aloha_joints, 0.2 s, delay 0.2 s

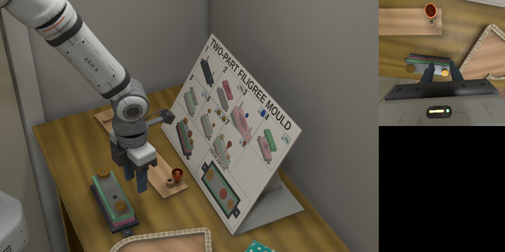R joints 43 20 130 -1 30 159, 342 -267 103, 0 -1 -100, -36 -93 1, 39. Torso joints 475. Base. Camera -438 -881 1093, 65 40 -65, 52 -86 0
[0.756, 0.346, 2.275, -0.013, 0.520, 2.770, 0.35, 0.475, 0.000, 0.000, 0.000]

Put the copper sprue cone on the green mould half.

[0.654, 0.521, 1.991, -0.001, 0.628, 2.845, 0.35, 0.475, 0.000, 0.000, 0.000]
